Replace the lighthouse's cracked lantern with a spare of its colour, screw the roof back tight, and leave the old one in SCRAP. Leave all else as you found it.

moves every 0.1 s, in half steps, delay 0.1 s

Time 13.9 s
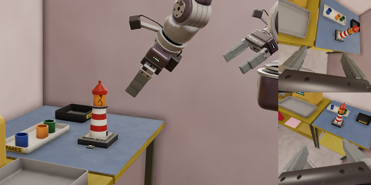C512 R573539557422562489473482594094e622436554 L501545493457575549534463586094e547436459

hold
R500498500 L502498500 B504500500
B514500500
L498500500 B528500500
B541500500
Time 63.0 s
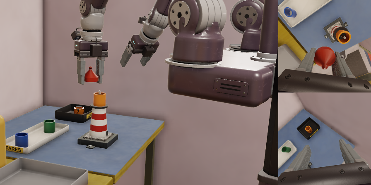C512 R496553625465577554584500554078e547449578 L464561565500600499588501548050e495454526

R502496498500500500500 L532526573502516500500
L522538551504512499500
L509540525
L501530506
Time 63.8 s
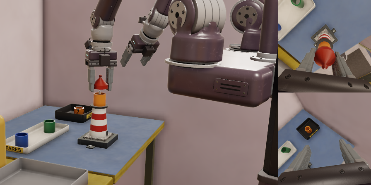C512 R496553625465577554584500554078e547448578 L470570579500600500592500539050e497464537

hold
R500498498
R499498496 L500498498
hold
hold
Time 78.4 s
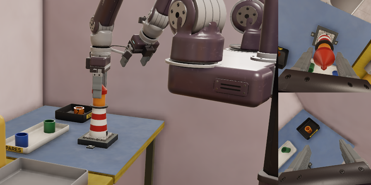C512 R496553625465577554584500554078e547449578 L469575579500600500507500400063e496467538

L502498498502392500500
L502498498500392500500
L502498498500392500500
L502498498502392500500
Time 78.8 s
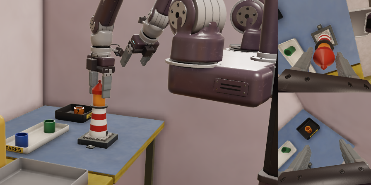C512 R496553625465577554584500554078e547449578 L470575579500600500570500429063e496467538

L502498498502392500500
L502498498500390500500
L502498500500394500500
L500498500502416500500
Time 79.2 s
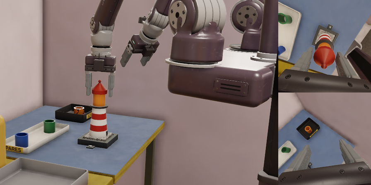C512 R496553625465577554584500554078e547449578 L470575579500600500599500511063e496467538

L500498498502440500460
L502498498500472500460
L502498498500498500460
L502498498500526500490
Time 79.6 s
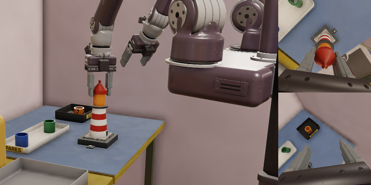C512 R496553625465577554584500554078e547449578 L469575579500600500593500536050e496467538

L502498498500550500490
L502498498500578500490
L502498498498598500500
L502498498498606502500
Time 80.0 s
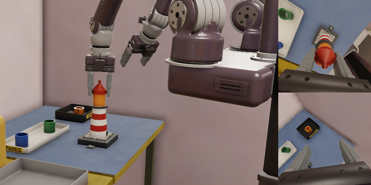C512 R496553625465577554584500554078e547449578 L469575579500600500599500483049e496467538

R502498498 L502498498500608502500
L502500498500610502500
L502500498498612502500
L502500498500608502500
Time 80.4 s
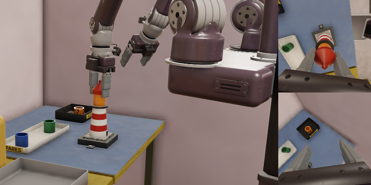C512 R496553625465577554584500554078e547449578 L470574579500600500555500417049e496467538

L502500498500610500500
L502500498500610500500
L501500496500608502500
L501500496500608502500
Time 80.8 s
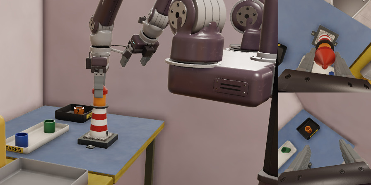C512 R496553625465577554584500554078e547449578 L470575579501600500478500402049e496467538

L501500496500610502500
L501500496500612502500
L501500496500610502500
L500500498498610502500
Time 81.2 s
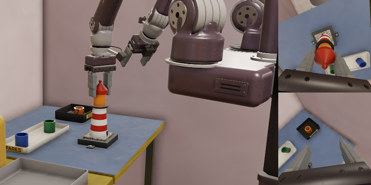C512 R496553625465577554584500554078e547449578 L470574579501600500413501450049e496467538

L500500498498608502500
L501500496500608502500
L501500496500610502500
L501500496500610502500
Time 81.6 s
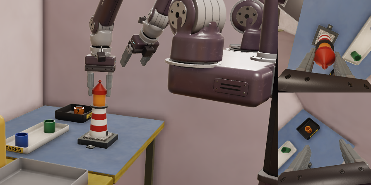C512 R496553625465577554584500554078e547449578 L470575579501600500404501528049e496467538

L502500498500610502500
L502500498500608502500
L500500498500610502500
L499500496500610502500
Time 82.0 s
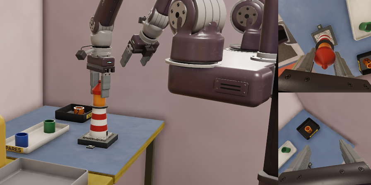C512 R496553625465577554584500554078e547449578 L470575579501600500454501589049e496467538

L499500496500610502500
L500500498500608502500
L500500498500610502500
L500500498500610502500
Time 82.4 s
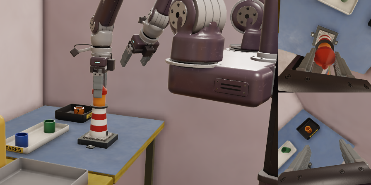C512 R496553625465577554584500554078e547449578 L470575579500600499533500594049e496467538

L500498498500604502500
L500498498500564500500
L500498498502522500500
hold
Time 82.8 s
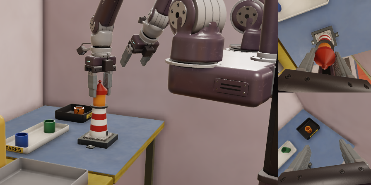C512 R496553625465577554584500554078e547449578 L470575579500600500574500567049e496467538

hold
L500498498500490500514
L500498498500476500500
L502498498502442500500
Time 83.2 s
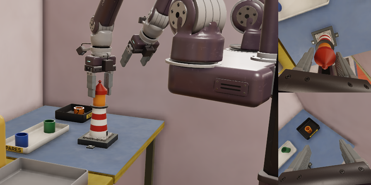C512 R496553625465577554584500554078e547449578 L469575579500600499570500571064e496467538

L502498498502410500500
L502498498500394500500
L502498498500390500500
L502500498500390500500
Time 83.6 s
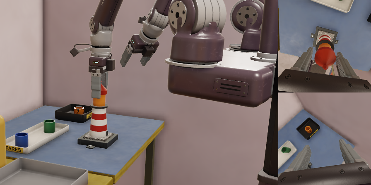C512 R496553625465577554584500554078e547449578 L469575579500600500512500599063e496467538

L502500498500392500500
L502498498500392500500
L502498498502392500500
L502498498502392500500
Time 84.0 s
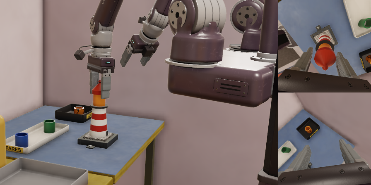C512 R496553625465577554584500554078e547449578 L470575579500600500429500571063e496467538

L502498498500392500500
L500498500500392500500
L500498500500390500500
L502498498502392498500
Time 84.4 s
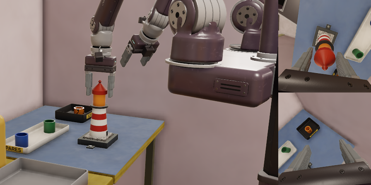C512 R496553625465577554584500554078e547449578 L469575579500600500400500497063e496467538

L502498498502392500500
L502498498500390500500
L502498498500390500500
L502498498502392500500
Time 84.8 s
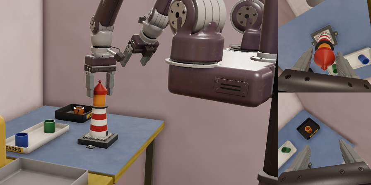C512 R496553625465577554584500554078e547449578 L470575579500600499433499426063e496467538

L502498498502392500500
L502498498502392500500
L500498498502392500500
L500498498502392498500
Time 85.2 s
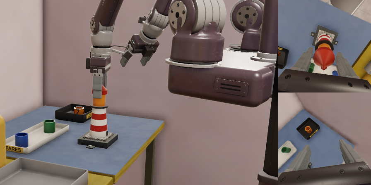C512 R496553625465577554584500554078e547449578 L470575579500600500497500400063e496467538

L502500498502390498500
L502500498500390500500
L502498498500392500500
L502498500500392500500
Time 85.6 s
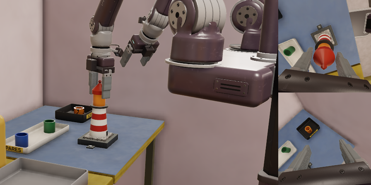C512 R496553625465577554584500554078e547449578 L469575579500600500570500429063e496467538

L502498498500392500500
L502498498502392500500
L500498498502396500500
L500498498500414500500
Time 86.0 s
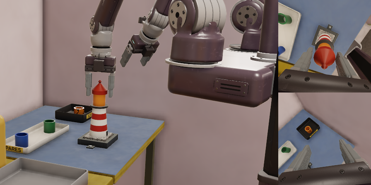C512 R496553625465577554584500554078e547449578 L469575579500600500599500511063e496467538

L502498498500440500494
L502498500500472500500
L502498498500498500494
L502498498500526500500
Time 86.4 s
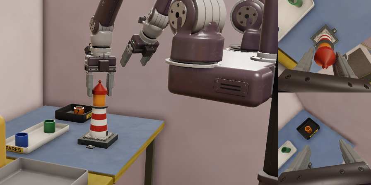C512 R496553625465577554584500554078e547449578 L470575579500600500593500536053e496467538

L502498498500550502494
L502498498500578502500
L500498498500598500494
L500498498500606500500
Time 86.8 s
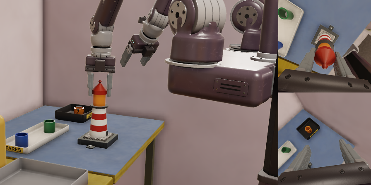C512 R496553625465577554584500554078e547449578 L469575579500600500599500483050e496467538

L502498498500606502494
L502498498500606502500
L502498498500608502500
L502498498500610502500
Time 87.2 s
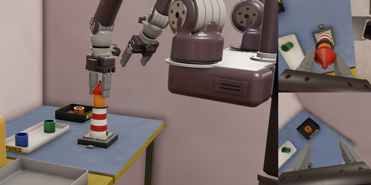C512 R496553625465577554584500554078e547449578 L469575579500600500557500418050e496467538

L502498498500608502500
L502500498500608500500
L502500498500608500500
L501500496500608502500
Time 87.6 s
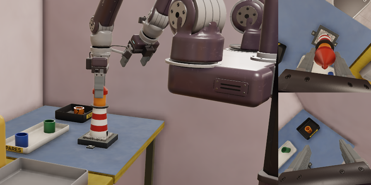C512 R496553625465577554584500554078e547448578 L470575579501600500480500402050e496467538

L501500496500608502500
L501500496500608502500
L502500498498610502500
L502500498498612500500
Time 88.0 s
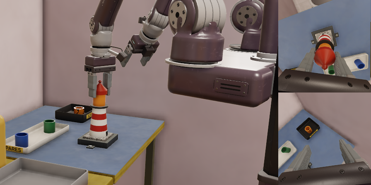C512 R496553625465577554584500554078e547449578 L470575579500600500423500437050e496467538

L502498498500614500500
L502498498500614500504
L502498500500614502500
L502498500500612502500
